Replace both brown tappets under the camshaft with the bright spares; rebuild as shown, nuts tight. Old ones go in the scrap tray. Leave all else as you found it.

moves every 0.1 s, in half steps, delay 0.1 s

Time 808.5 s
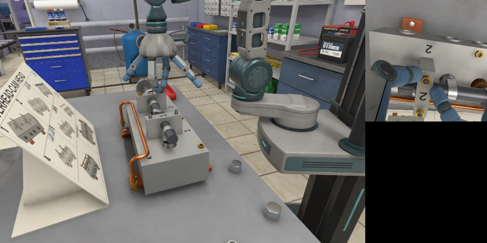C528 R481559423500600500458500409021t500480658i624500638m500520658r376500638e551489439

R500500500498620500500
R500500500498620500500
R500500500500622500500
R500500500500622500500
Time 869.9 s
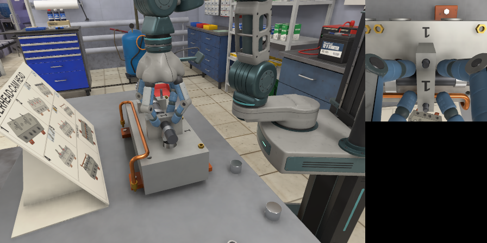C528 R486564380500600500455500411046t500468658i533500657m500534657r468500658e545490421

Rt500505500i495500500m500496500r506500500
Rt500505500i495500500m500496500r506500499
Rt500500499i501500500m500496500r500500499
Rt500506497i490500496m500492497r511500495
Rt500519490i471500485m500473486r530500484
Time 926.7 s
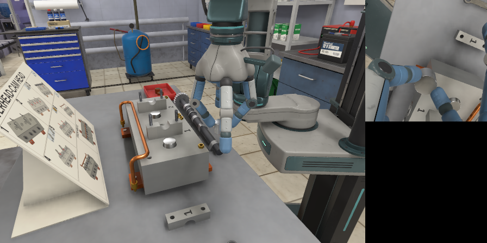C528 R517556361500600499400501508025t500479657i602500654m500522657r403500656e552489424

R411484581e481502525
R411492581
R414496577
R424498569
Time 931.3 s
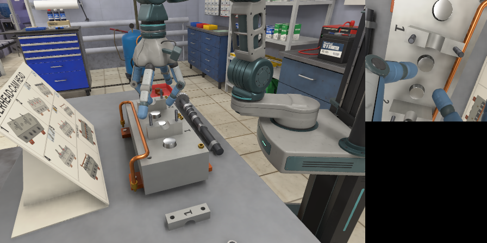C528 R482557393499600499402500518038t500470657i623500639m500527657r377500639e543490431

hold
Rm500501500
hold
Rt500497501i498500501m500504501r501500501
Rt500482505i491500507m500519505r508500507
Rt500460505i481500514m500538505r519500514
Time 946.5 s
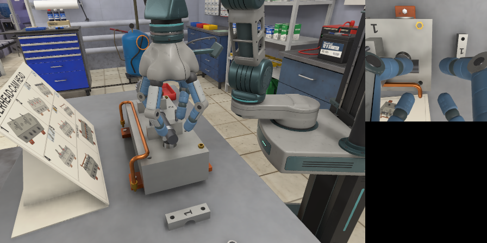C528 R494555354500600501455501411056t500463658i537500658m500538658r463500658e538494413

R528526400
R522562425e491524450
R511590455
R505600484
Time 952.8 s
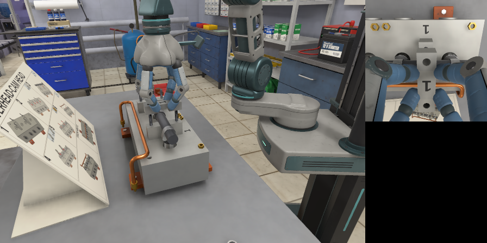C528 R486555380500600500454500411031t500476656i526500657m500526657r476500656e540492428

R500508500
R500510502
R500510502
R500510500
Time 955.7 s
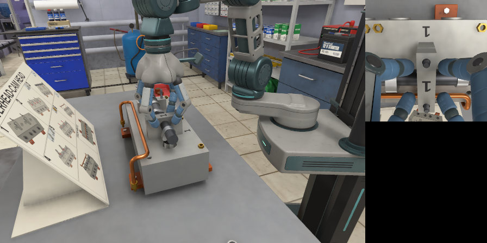C528 R485564381500600500454500411053t500464657i536500657m500536657r464500657e539492428

Rt500501500i499500500m500499500
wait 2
R500472504t500498500i502500500m500502500r498500500
R499446510
R491450525
R486472541
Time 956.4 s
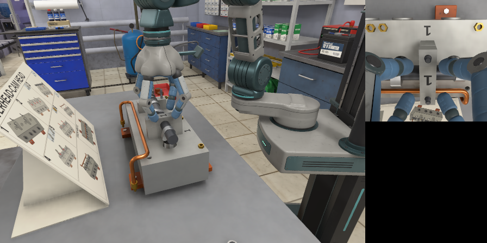C528 R485559381500600500454500411055t500463658i537500657m500537657r463500657e540492429

R479488557
R476496570
R471500588
R468500600
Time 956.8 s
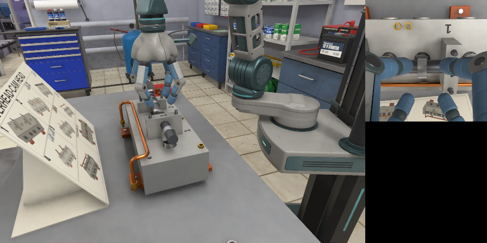C528 R481555393500600500454500411056t500462658i538500657m500538657r462500657e541491434

R464500608
R462500610
R462500610
R464500610
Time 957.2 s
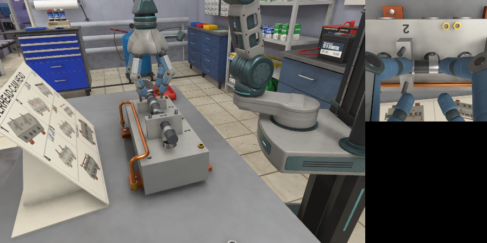C528 R475555412500600499454500411056t500462658i538500657m500538657r462500657e541491442

R464500608
R464500608
R462500608
R462502610
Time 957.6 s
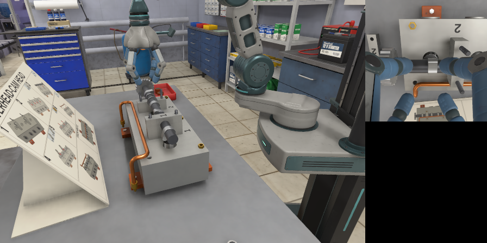C528 R466555438501600499454500411056t500462658i538500657m500538657r462500657e537493449

R464510608
R466524602
R471552584
R478576561e482524531
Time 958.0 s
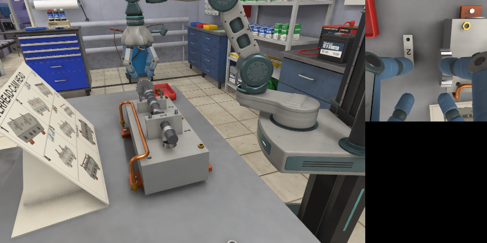C528 R459558461501600499454500411056t500462658i538500657m500538657r462500657e530497457

R488590533502500502500e489520521
R495592510
R500578496
R502556496
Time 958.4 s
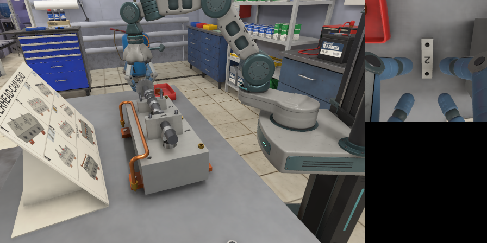C528 R456575470501600499454500411056t500462658i538500657m500538657r462500657e527501462

R502528498
hold
hold
hold
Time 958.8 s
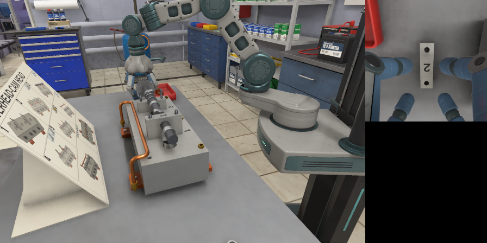C528 R456583469500600500454500411056t500462658i538500657m500538657r462500657e526502462

R500500500
R500512500
R500532500
R500550498500502500500
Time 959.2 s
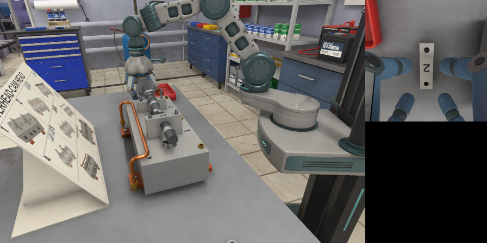C528 R456585469500600500454500411056t500462658i538500657m500538657r462500657e526502462

R500556498
R500552500
R500540500
R500524500
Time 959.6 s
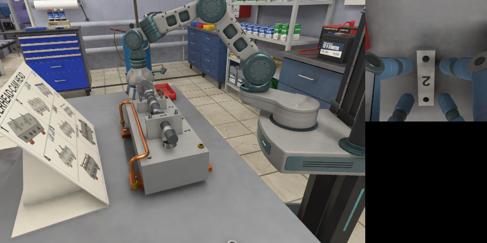C528 R456596469500600500454500411056t500462658i538500657m500538657r462500657e523505463

hold
hold
hold
R500500500t500505500i495500500m500496500r504500500
hold
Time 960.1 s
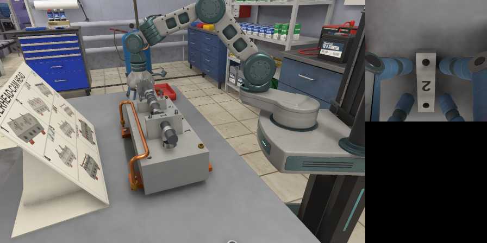C528 R456598469500600500454500411056t500462658i538500657m500538657r462500657e523505463

Rt500505500i495500500m500496500r504500500
Rt500505500i495500500m500496500r504500500
Rt500505500i495500500m500496500r504500500
Rt500505500i495500500m500496500r504500500
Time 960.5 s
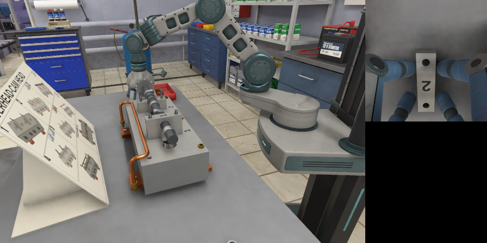C528 R456598469500600500454500411046t500469658i532500657m500533657r467500657e523505463

Rt500505500i495500500m500496500r504500500
Rt500500499i501500500m500496500r504500500
Rt500499499m500495500r504500500
Rt500502499i498500499m500499500r500500499
Rt500516494i477500490m500482491r518500492
Rt500528486i460500477m500464478r536500479
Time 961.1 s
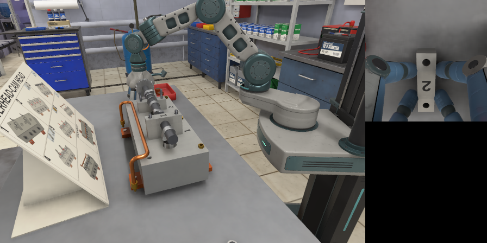C528 R456598469500600500454500411038t500471657i530500658m500528658r471500657e523505463

Rt500534479i452500464m500453465r546500466
Ri453500465m500455467r544500468
hold
Rt500531481
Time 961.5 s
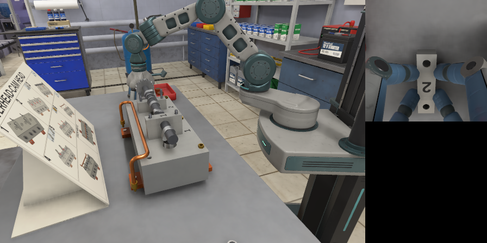C528 R456598469500600500454500411031t500476656i526500657m500526656r475500656e522505463

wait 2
R500476500
R500452500
R500424500
R500406500
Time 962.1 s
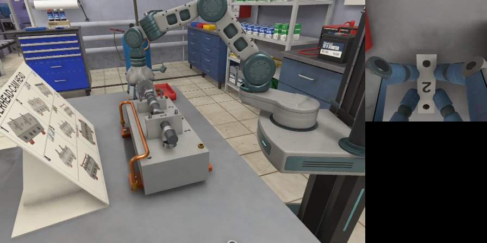C528 R456591469500600500454500411031t500476656i526500657m500526656r475500656e524504463

R500394500
R500390500
R500392500
R502398494
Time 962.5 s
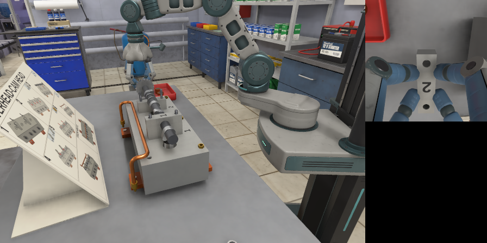C528 R456569469499600500454500411031t500476656i526500657m500526656r475500656e528500461

R509418475e502496492
R515440455e510484473
R524466432e521472451
R529486410e531470446
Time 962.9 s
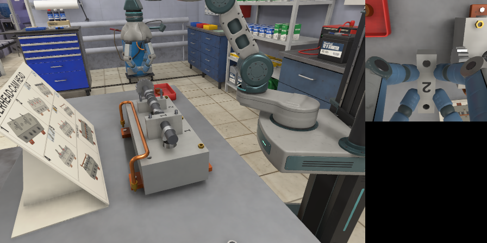C528 R458554465499600500454500411031t500476656i526500657m500526656r475500656e529498458

R534498398500498498500e535476454
R538500396e536482460
R538498396
R534496400
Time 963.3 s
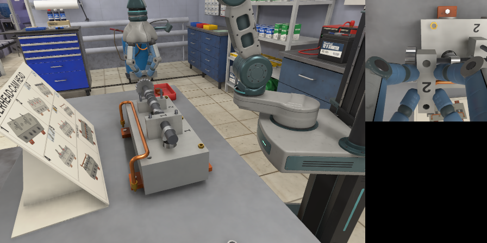C528 R466552442500600500454500411031t500476656i526500657m500526656r475500656e537492448

R529498418
R522500435t500531482m501456467
R515500453m501456467
R510500469m501456467
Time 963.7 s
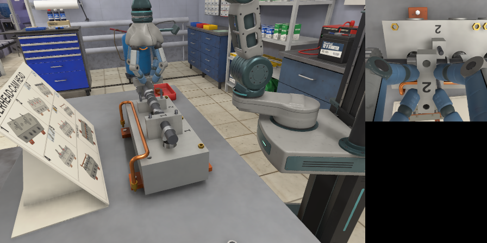C528 R471552425500600500454500411031t500476656i526500657m500526656r475500656e541491442

R507508480m501456467
R505516486i454499465m501456467
R504512492i454499465m501455467r543499469
Ri454499465m501455467r543499469
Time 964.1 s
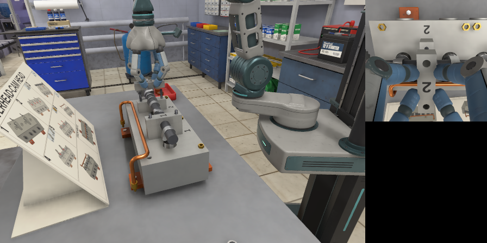C528 R473554421500600500454500411031t500476656i526500657m500526656r475500656e542490441

Ri454499465m502455467r543499469
Ri454499465m502456466
Ri454499465m502456466r543499468
R500500502t500530482i454499465m502456466r543499468
R500504502m502456466r543499468
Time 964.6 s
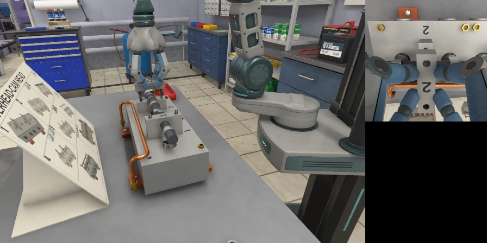C528 R473554421500600500454500411031t500476656i526500657m500525656r475500656e542490441

R502506500m502456466r543499468
R502508500m502456466r543499468
R500508500m502456466r543499468
R500510500m502456466r543499468
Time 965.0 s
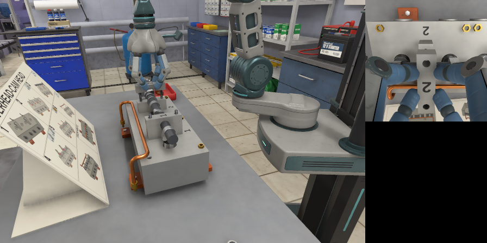C528 R473556421500600500454500411031t500476656i526500657m500525656r475500656e542490441

R500510500i454499464m502456466r543499468
R500510500i454499464m502456466r543499468
R500510500i454499464m502456466r543499468
R500510500m502456466r543499468
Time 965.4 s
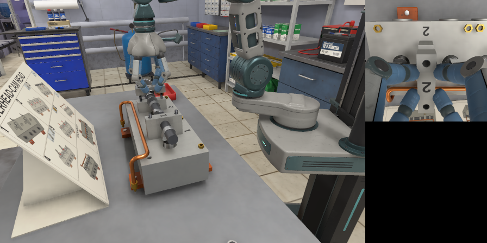C528 R473558421500600500454500411031t500476656i526500656m500525656r475500656e542490441

R502510500i454499464m502456466r543499468
R500510500i454499464m502456466r543499468
R500510500i454499464m502456466r543499468
R500510500i454499464m502456466r543499468
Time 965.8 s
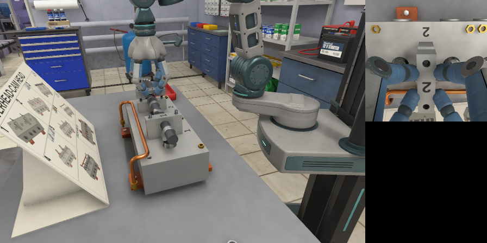C528 R473561421500600500454500411031t500475656i526500656m500525656r475500656e542490441

R500510500i454499464m502456466r543499468
R500510500i454499464m502456466r543499468
R500510500i454499464m502456466r543499468
R500510500i454499464m502456466r543499468
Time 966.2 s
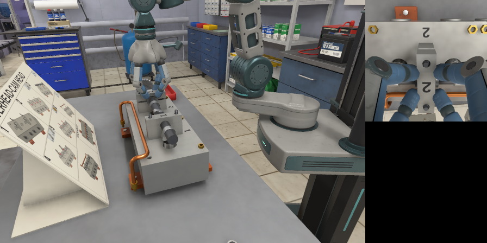C528 R473563421500600500454500411031t500475656i526500656m500525656r475500656e542490441

R502508500i454499465m502455466r543499469
Rt501530483i454499465m502455466r543499469
Ri454499465m502456467r543499469
R500502500i454499464m502456466r543499468
Ri454499464m502456466r543499468
R500500500i454499465m502456466r543499469
Ri454499465m502456466r543499469
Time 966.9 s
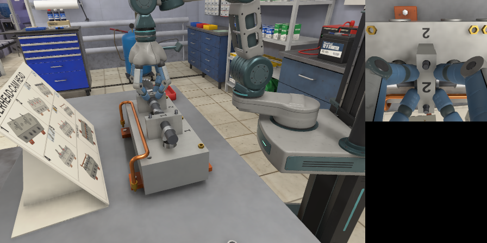C528 R473564421500600500454500411031t500475656i526500656m500525656r475500656e542490441

Ri454499465m502456466r543499469
Ri454499465m502456466r543499469
Rt500526486i459499471m502461473r538499475
Rt500511495i481499491m501482491r517499492
Rt500499500i501500500m500501500r499500500
Rt500497500i503500500m500503500r497500500
Rt500496500i504500500m500504500r496500500
Rt500493500i507500500m500507500r493500500
Rt500492501i507500500m500508501r492500501
Rm500505501
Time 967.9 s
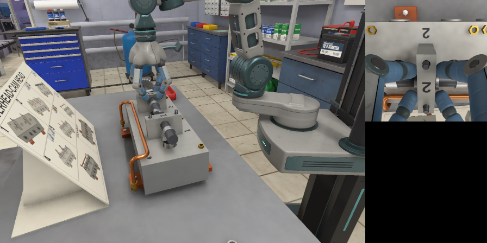C528 R473564421500600500454500411042t500470656i531500657m500531656r470500656e542490441

Rt500498501r498500501
Ri500500501
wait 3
R500484500
R500468500
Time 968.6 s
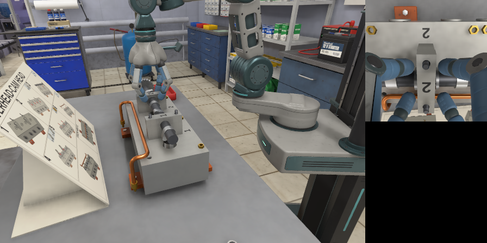C528 R473564421500600500454500411052t500465658i535500658m500536657r465500657e542490441

R500458500
R500460500
R500474500
hold
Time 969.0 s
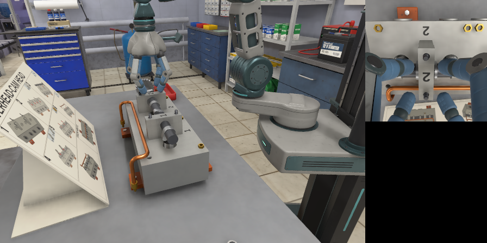C528 R473556421500600500454500411052t500465658i535500658m500536657r465500657e542490441

hold
R500500500
hold
Rt500497501i505500501m500503501r495500502
Rt500483504i520500503m500516504r478500504
Rt500466504i552500501m500537504r441500498
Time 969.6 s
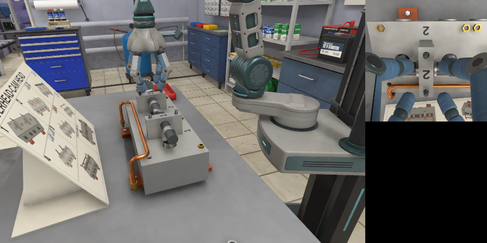C528 R473555421500600500454500411055t500463658i538500658m500537658r462500658e542490441

Rt500455501i577500484m500547501r427500487
Rt500461496i560500483m500543496r440500482
Rt500475495i535500484r462500480
Ri515500490r481500486
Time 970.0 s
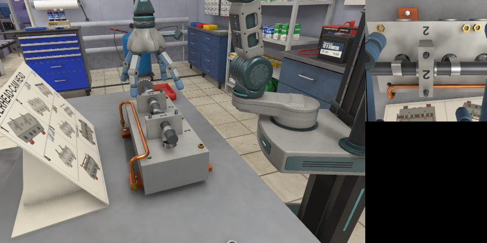C528 R473555421500600500454500411153t500414660i609500649m500586660r390500649e542490441

Ri510500493
Ri509500493
R505500516500512500500t500512500m500488500r498500498
R514500541500534500500
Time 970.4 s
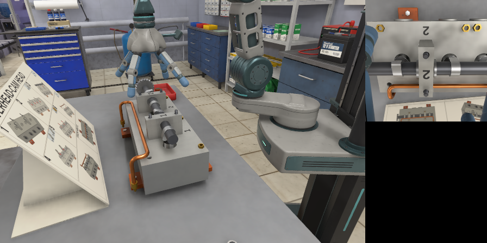C528 R473555421500600500454500411160t500407658i622500640m500593658r377500639e542490441

R524500567500556500500t500511500m500489500
R531500582500570500500t500510499m500490499
R531500578500568500500t500511500m500489500
R526500565500556500500t500511500m500489500
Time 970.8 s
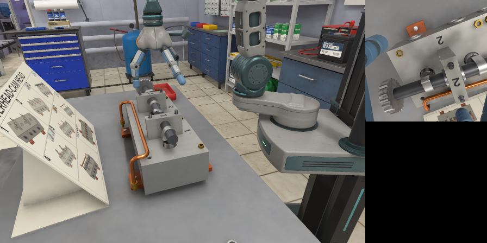C528 R477555433500600500426500433138t500422658i624500638m500579658r376500638e549489445

R517502549500542500500t500512500m500489500
R512506535500532500500t500511500m500489500
R509514523500522500500t500511500m500489500
R505524514500514498500t500512500m500489500
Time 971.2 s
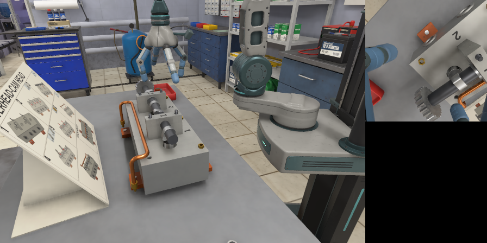C528 R482556445499600500407499464107t500439658i624500638m500564658r376500638e554489448

R502524506500508498500t500512500m500489500
R500514502t500512500m500488500
Rt500512500m500488500
Rt500513500m500488500
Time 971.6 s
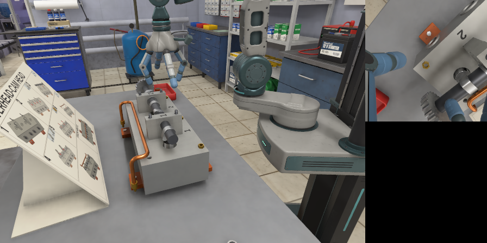C528 R482560446500600499405500469079t500453658i624500638m500551658r376500638e554489449

Rt500513500m500487500
Rt500513500m500487500
Rt500513500m500487500
Rt500513500m500487500
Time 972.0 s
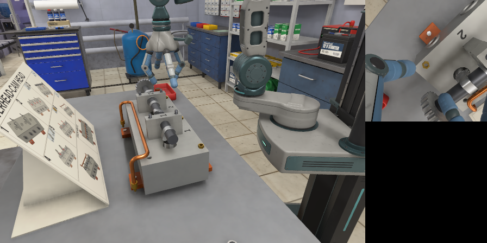C528 R482560446500600500405500469047t500470658i624500638m500536658r376500638e554489449

Rt500506500m500487500
R500504500t500502499m500496499
R500522500t500511495i498500501m500485493r502500501
R500542500t500502500i500500499m500495500r500500499
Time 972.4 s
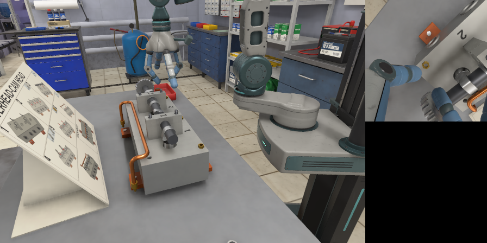C528 R482561446500600500405500469027t500479657i624500638m500524657r376500638e554489449

R502552500t500508496i498500502m500486494r502500502
R502550500t500516490i496500503m500474484r504500503
R500538500t500502500i500500501m500497499r500500501
R500526500500500502500t500504499i496500503m500493497r504500503
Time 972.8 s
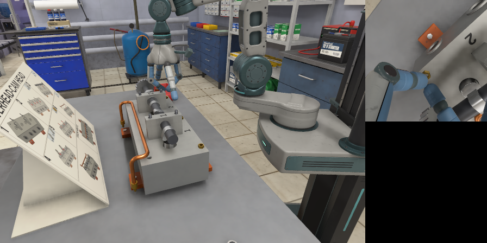C528 R482571446501600500405500469000t500492651i621500641m500506649r379500641e552489449

R500512500t500491505i502500498m500511507r498500498
Rt500491504i503500497m500512506r497500498
Ri504500497m500512506
R500500500t500501502m500501503
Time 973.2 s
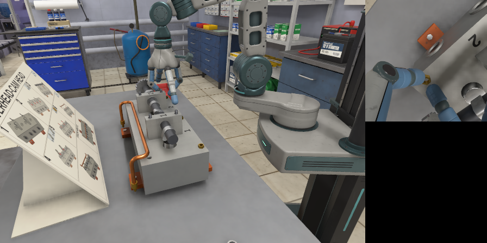C528 R482574446500600500405500469014t500483656i623500639m500516656r377500639e552489449

Rm500498501
Rt500505500m500496500
Rt500506500m500495500
Rt500506500
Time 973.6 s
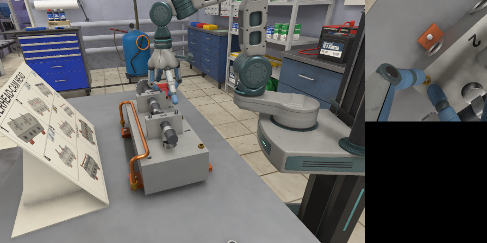C528 R482574446500600500405500469010t500486658i624500638m500515657r376500638e552489449

Rt500505500m500496500
Rt500505500m500495500
Rm500495500
Rm500495500
